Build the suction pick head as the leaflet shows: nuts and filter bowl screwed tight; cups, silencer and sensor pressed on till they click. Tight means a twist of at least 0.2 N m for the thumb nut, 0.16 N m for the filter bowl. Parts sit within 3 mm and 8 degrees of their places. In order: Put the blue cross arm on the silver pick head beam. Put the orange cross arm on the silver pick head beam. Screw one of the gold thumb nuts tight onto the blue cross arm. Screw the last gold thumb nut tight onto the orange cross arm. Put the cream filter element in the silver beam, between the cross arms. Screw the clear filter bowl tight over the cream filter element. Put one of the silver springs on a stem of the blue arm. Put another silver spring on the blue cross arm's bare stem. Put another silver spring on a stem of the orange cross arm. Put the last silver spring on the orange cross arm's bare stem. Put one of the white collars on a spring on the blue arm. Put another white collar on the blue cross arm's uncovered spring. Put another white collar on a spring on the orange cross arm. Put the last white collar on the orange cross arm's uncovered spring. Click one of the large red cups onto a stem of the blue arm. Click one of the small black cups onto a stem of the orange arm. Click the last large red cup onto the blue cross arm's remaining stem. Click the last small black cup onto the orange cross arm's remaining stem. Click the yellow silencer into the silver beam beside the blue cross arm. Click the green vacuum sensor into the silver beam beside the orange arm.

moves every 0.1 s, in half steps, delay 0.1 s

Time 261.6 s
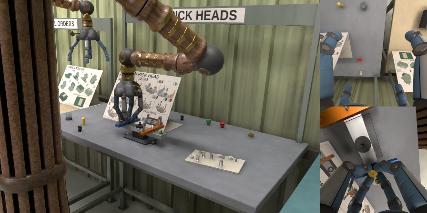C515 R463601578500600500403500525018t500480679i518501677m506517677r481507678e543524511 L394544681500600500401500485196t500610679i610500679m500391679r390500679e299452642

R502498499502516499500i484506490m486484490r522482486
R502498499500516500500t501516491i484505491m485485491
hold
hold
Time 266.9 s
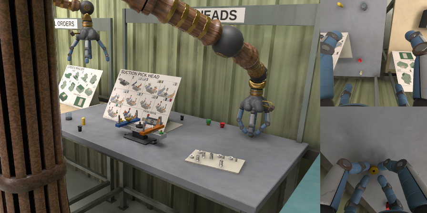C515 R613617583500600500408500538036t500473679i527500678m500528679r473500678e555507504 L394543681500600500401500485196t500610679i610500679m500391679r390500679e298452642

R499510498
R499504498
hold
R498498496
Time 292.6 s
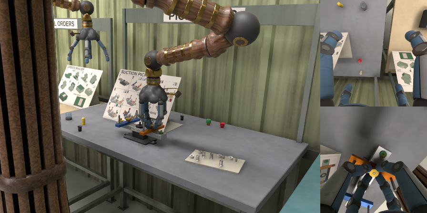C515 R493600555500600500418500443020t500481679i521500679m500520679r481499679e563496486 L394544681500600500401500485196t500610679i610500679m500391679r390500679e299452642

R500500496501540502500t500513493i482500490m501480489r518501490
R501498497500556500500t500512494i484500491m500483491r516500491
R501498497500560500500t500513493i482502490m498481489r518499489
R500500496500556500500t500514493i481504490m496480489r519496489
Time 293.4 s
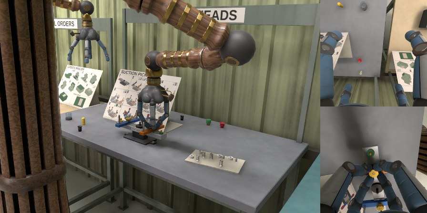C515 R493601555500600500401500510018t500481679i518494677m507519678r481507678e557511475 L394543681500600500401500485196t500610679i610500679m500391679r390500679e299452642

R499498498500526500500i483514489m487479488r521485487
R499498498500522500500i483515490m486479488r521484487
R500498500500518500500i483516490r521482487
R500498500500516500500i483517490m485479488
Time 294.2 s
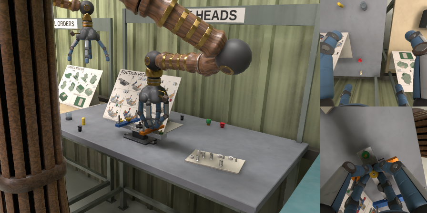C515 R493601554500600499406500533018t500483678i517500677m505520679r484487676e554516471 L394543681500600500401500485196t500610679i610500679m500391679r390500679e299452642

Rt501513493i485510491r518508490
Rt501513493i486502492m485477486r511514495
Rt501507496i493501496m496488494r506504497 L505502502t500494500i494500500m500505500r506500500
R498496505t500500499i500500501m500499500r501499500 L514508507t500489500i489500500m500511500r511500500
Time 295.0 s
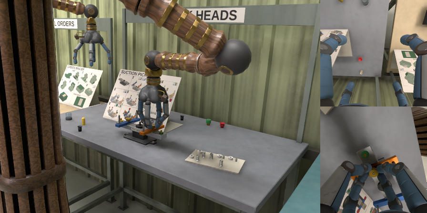C515 R493600555500600500406500534024t500479678i521504678m505522679r485484674e554517472 L401551686500600499401500485170t500595679i594500679m500406679r406500679e307458647

R502490499t500496500i504499500m498504500r492504502 L555552530t500495500i489500500m500511500r511500500e566532536
R502474499t500496500i506496500m497504500r489512504 L558554531t500493500i489500500m500511500r511500500
R511458491i506495501m497502500r487513505 L558554531t500492500i489500500m500511500r511500500
R529448476i503497501r492512504 L558554531t500492500i489500500m500511500r511500500
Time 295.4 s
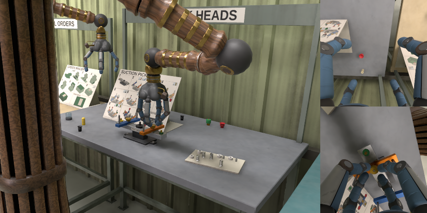C515 R493596555500600500406500534031t500475678i525502678m502526679r478491677e555516472 L412562693500600499401500485152t500589679i582500679m500418679r418500679e317463653

R552454459t500499501m498500500r498506502 L558556531t500491500i489500500m500511500r512500500e574538524
R570466447r501502500 L558554531t500491500i489500500m500511500r512500500
R581478440 L558554531t500491500i488500500m500512500r512500500
R584486438 L558556531t500491500i488500500m500512500r512500500
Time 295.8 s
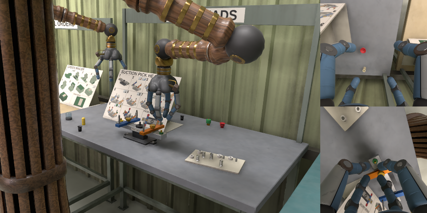C515 R508587544500600500406500534033t500474679i527500679m500526679r474500679e559503453 L427576701500600499401499485125t500577679i568500679m500432679r433500679e337475658

R587492439 L559556533t500491500i488500500m500512500r512500500
R587494439 L557556536t500489500i488500500m500512500r512500500e588538507
R585496440r500501500 L557556536t500488500i487500500m500513500r512500500e590536501
R585498440e480460426 L557556534t500488500i487500500m500513500r513500500e592542496
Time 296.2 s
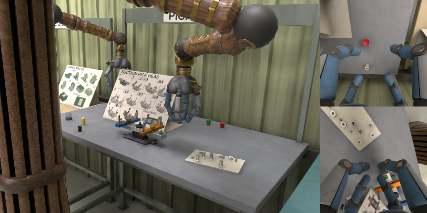C515 R528586531500600500406500534033t500474679i527500679m500526679r474500679e556491433 L440589709500600499401499485098t500564679i554500679m500447679r447500679e355484660

R584500438 L556556532t500487500i487500500m500513500r513500500e595542493
R584498438 L553554531t500487500i487500500m500513500r513500500
R584498438 L549548531t500487500i487500500m500513500r513500500
R583500441 L541540528t500487500i487500500m500513500r513500500
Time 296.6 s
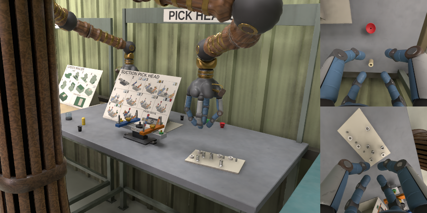C515 R547586517500600500406500534033t500474679i527500679m500526679r474500679e551483417 L452602717500600499401499485067t500548679i538500680m500462680r462500679e376493657

R583500441 L530534519t500487499i486500499m500514499r513500499
R582500439 L517530510t500487499i493500499m500507499r507500499
R576502444 L507520506t500487499i494500499m500506499r506500499
R566504451 Lt500491500i499500500m500501500r501500500
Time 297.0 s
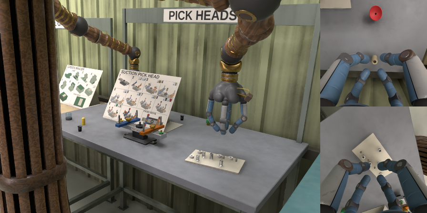C515 R566587504499600500406499534033t500474679i527500679m500526679r474500679e546477409 L457609720500600499401500485039t500532678i527500679m500473679r473500679e387498653

R553506461 L496500500502498499500t500497498i490500496m500510496r510500496
R538508472 Lt500500501i499500500m500501500r501500500
R521508484 L497498499t500499500i498500499m500502499r502500499
R506504493 Lt500491497i491500495m500509495r509500495
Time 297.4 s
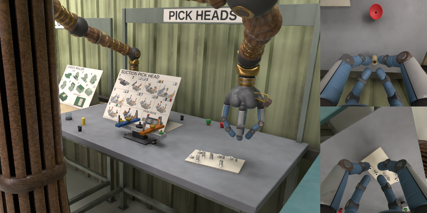C515 R575589498500600500406499534033t500474679i527500679m500526679r474500679e544477406 L457609720500600500401500484032t500528679i523500678m500477678r477500677e387498653

Lt500499500i502500501m500498501r498500501
Lt500499500i499500500m500501500r501500500
Lt500496499i494500498m500506498r506500498
Lt500501500i502500501m500498501r498500501
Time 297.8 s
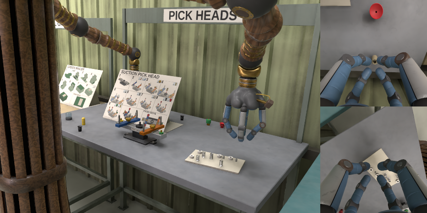C515 R575589498500600500406500534033t500474679i527500679m500526679r474500679e544477406 L457609720500600500401500484024t500524677i520500676m500480677r480500676e387498653

Lt500496498i495500498m500505498r505500498
R496496502 L496498500t500503503i508500504m500492504r492500504
R495496502 Lt500502502i506500503m500494503
hold
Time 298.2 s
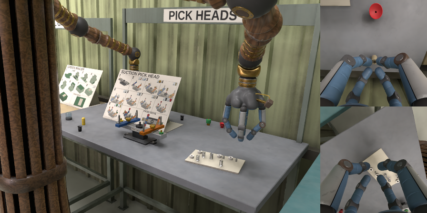C515 R575589498500600500406500534033t500474679i527500679m500526679r474500679e544477406 L457609720500600500401500484026t500524679i522500678m500478678r478500678e387498653

Lt500501500
hold
L496500500
L495510498
L495522498
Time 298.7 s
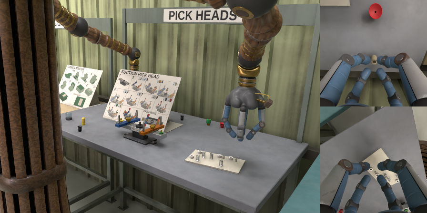C515 R575589498500600500406500534033t500474679i527500679m500526679r474500679e544477406 L457609720500600500401500484030t500525679i524500679m500476679r476500679e387499653

L495524498
L495522498
L495516498
R497498499 L497510497
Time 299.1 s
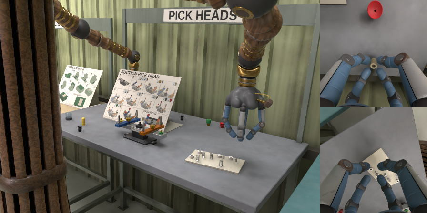C515 R575589498500600500406500534033t500474679i527500679m500526679r474500679e544477406 L457615720500600500401500484030t500525679i524500679m500476679r476500679e390502651

L497504499
hold
hold
hold
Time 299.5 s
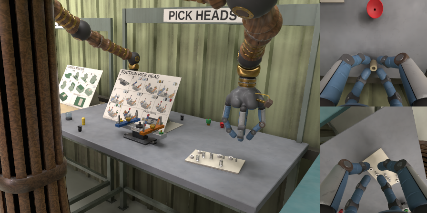C515 R575589498500600500406500534033t500474679i527500679m500526679r474500679e544477406 L457616720500600500401500484030t500525679i524500679m500476679r476500679e390503651

Lt500496500i495500500m500505500r505500500
hold
Lt500495500i494500500m500506500r506500500
Lt500495500i494500499m500506499r506500499
Li494500500m500506500r506500500
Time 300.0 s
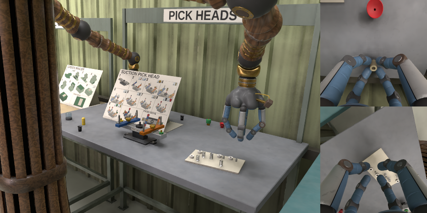C515 R575589498500600500406500534033t500474679i527500679m500526679r474500679e544477406 L457616720500600500401500484020t500520679i520500679m500481679r481500679e390503651

Lt500496500i494500500m500506500r506500500
Lt500495500i500500499m500501500r501500500
Lt500499499i496500498m500503498r504500498
Lt500496497i492500495m500508495r508500495
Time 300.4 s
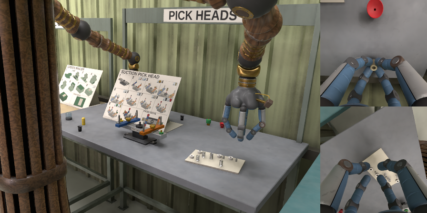C515 R575589498500600500406500534033t500474679i527500679m500526679r474500679e544477406 L457616720500600500401500484014t500517680i517500680m500483680r483500680e390503651

Lt500495496i488500494m500511494r511500494
L496488495i490500495
L493472494e487480510
L480464485m500509495
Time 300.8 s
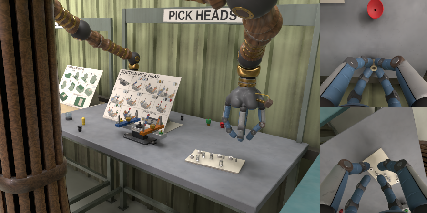C515 R575589498500600500406500534033t500474679i527500679m500526679r474500679e544477406 L456615720500600500401500484012t500517678i516500679m500485679r484500679e387500652

L460470465
L445476450
L435476442e400478516
L429478433e399476510
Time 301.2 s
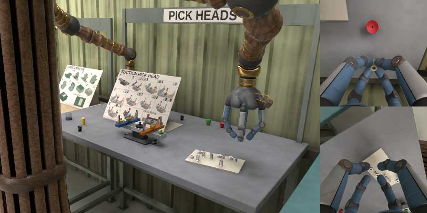C515 R575589498500600500406500534033t500474679i527500679m500526679r474500679e544477406 L448608712500600501401500484012t500517678i516500679m500485679r484500679e365495657

L427476430e400478503
L426476428e406482496
L427474425e411482492
L429474424e416478489
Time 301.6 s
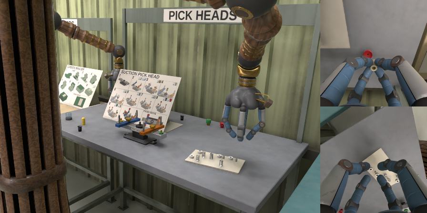C515 R575588498500600500406500534033t500474679i527500679m500526679r474500679e544477406 L432603696500600502401500484012t500517678i516500679m500485679r484500679e341489657

L433474423e424480486
L436474419e429480483
L442474414e435484481
L451474410e444484481
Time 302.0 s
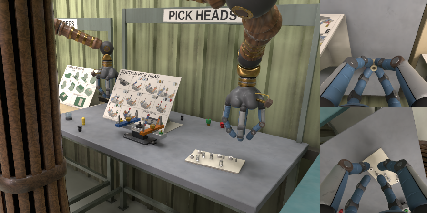C515 R575588498500600500406500534033t500474679i527500679m500526679r474500679e544477406 L418597678500600501401501484012t500517678i516500679m500485679r484500679e323484652

L463476407496502502500e456486485
L481478403e474492490
L506482401498502501500e500500500
L529488402498504501500
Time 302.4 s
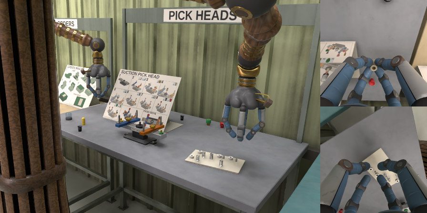C515 R575588498500600500406500534033t500474679i527500679m500526679r474500679e544477407 L412592657500600501401500485012t500517678i516500679m500485679r484500679e315482650

L545494405498506501500
L555496412
L558498415498504501500e568526520
L561498416498506501500e579526520
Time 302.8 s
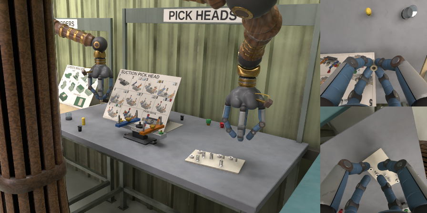C515 R575589498500600500406500534033t500474679i527500679m500526679r474500679e545477407 L422591637500600500401500488012t500517678i516500679m500485679r484500679e327487653

L561498416e582532516
L561498416500504500500e584534513
L559498417499506498500e586536506
L559498417e590534501
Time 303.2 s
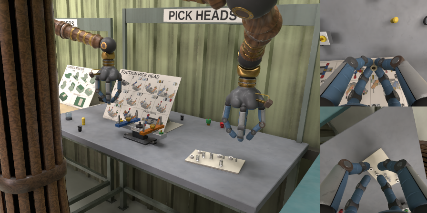C515 R575589498500600500406500534033t500474679i527500679m500526679r474500679e544477406 L437590618500600500400500492012t500517678i516500679m500485679r484500679e345494656

L559498417500504500500
L561498416
L561498416499502498500
L559500417499504498500
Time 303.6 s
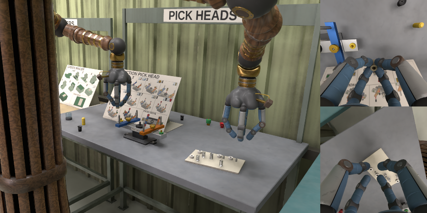C515 R575589498500600500406500534033t500474679i527500679m500526679r474500679e544477407 L451590599499600500400499494012t500517678i516500679m500485679r484500679e367503654

L560500419e602526479
L561500420499502498500e604522473
L563498420499504498500e601524466
L561498425m501508496r510499494e595522462
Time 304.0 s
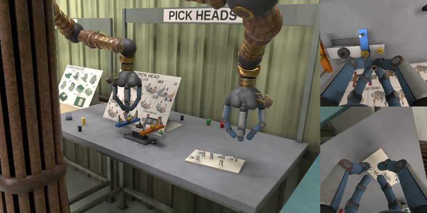C515 R575589498500600500406500534033t500474679i527500679m500526679r474500679e544477406 L463590584499600500400499496012t500517678i516500679m500485679r484500679e385507650

L553500433499502498500e580516464
L544504446
L528512465
L514516483
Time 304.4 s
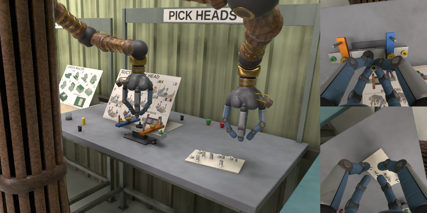C515 R575589498500600500406500534033t500474679i527500679m500526679r474500679e545477407 L477591567499600500400499498012t500516678i516500679m500485679r485500679e405512641

L502510495
hold
hold
hold
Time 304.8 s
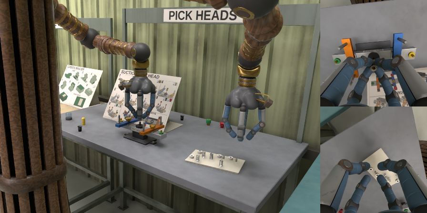C515 R575588498500600500406500534033t500474679i527500679m500526679r474500679e545477407 L478593566500600500400500498012t500516678i516500679m500485679r485500679e405513640

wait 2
L498498501
hold
L498500501
hold
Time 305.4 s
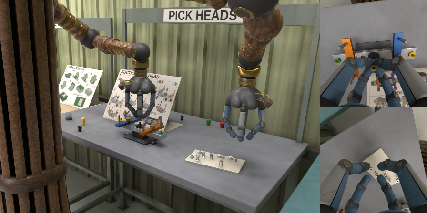C515 R575589498500600500406500534033t500474679i527500679m500526679r474500679e544477406 L478593566500600500400500498012t500516678i516500679m500485679r485500679e405513640

hold
L497500499
L497502499
L496508500
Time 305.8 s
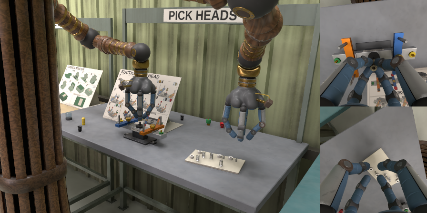C515 R575589498500600500406500534033t500474679i527500679m500526679r474500679e544477407 L478594566500600500400500498012t500516678i516500679m500485679r485500679e405513640

L496512500
L498516501
L497520499
L497516497
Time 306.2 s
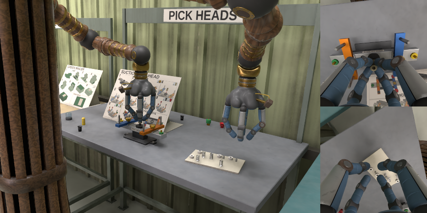C515 R575589498500600500406500534033t500474679i527500679m500526679r474500679e544477407 L478598566500600500400500498012t500516678i516500679m500485679r485500679e404515639

L497510499
L496504502
hold
hold
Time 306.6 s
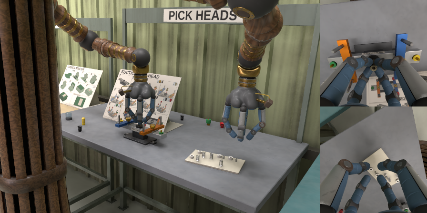C515 R575589498500600500406500534033t500474679i527500679m500526679r474500679e544477407 L478599566500600500400500498012t500516678i516500679m500485679r485500679e404516639

hold
Lt500497499i495500498m500504498r505500498
Lt500500499i499500500m500501500r501500500
Lt500501500i501500500m500499500r499500500
L497494499t500502500i502500500m500498500r498500500
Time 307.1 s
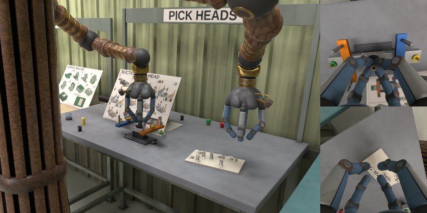C515 R575589498500600500406500534033t500474679i527500679m500526679r474500679e544477407 L478599566500600500400500498014t500517678i517500680m500484679r484500679e404516639

L497480499t500502500i502500499m500498499r498500499
L493464503t500503500i503500500m500497500r497500500
L471466517t500508500i509500500m500491500r491500500e481478522
L442476532t500513500i514500500m500486500r486500500e453478532
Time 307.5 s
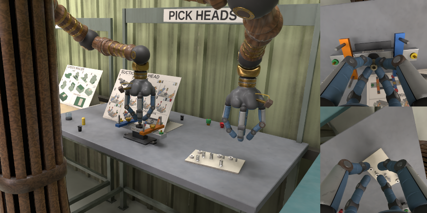C515 R575589498500600500406500534033t500474679i527500679m500526679r474500679e544477407 L477594567500600500400500498019t500520678i519500679m500481679r481500679e402513642

L422484546e425480538
L413490554
L407496557i503500500
L407498557
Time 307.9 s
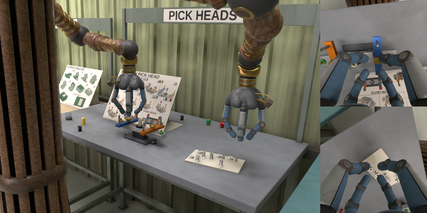C515 R575588498500600500406500534033t500474679i527500679m500526679r474500679e544477406 L460591578501600500400501498044t500532678i532500679m500469679r469500679e381509650

L409498556e399468525
L409498556501498502500e399458523
L409498556
L407498557
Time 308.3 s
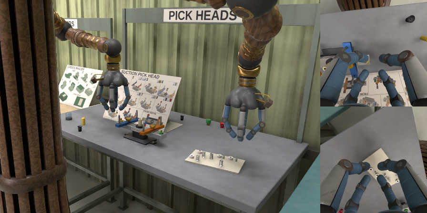C515 R575589498500600500406500534033t500474679i527500679m500526679r474500679e544477406 L440591591501600500400501497045t500532678i532500679m500468679r468500679e356501655

L407498557
L407500557
L407500557501498502500
L409502556e399442484
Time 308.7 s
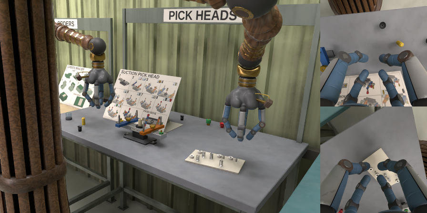C515 R575589498500600500406500534033t500474679i527500679m500526679r474500679e544477406 L420591604501600500400501497045t500532678i532500679m500468679r468500679e329490653

L409504556e407438478
L410504558
L410508558
L409514556498498501500
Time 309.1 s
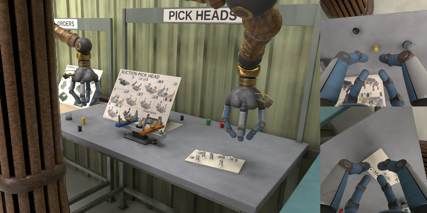C515 R575589498500600500406500534033t500474679i527500679m500526679r474500679e544477407 L400592617500600500400500496045t500532678i532500679m500468679r468500679e307477646

L409520556
L414526552
L427536543
L447544533e477500482
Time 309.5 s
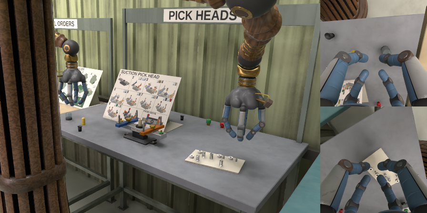C515 R575588498500600500406500534033t500474679i527500679m500526679r474500679e545477407 L381597629500600499400500496045t500533678i532500679m500468679r468500679e293470638

L469544518e493512494
L486536508
L494520501
hold
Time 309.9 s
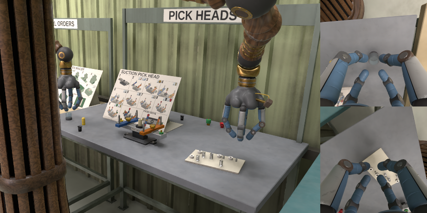C515 R575588498500600500406500534033t500474679i527500679m500526679r474500679e545477407 L375606633500600499400500496045t500533678i532500679m500468679r468500679e292473636

hold
hold
hold
L500500500
